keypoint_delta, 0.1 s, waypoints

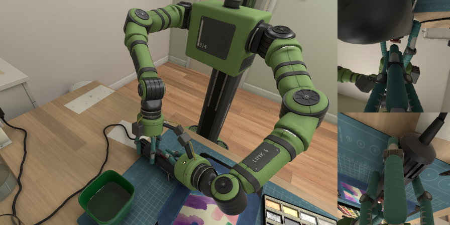R -26 513 376, 0 96 -28, -31 26 91, 62. L 32 461 341, -54 43 73, -57 45 -68, 2. Camera 544, 5 65 76, 100 -8 0

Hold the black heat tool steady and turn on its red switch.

R499500500499503508503497490 L513462481503497504498501498
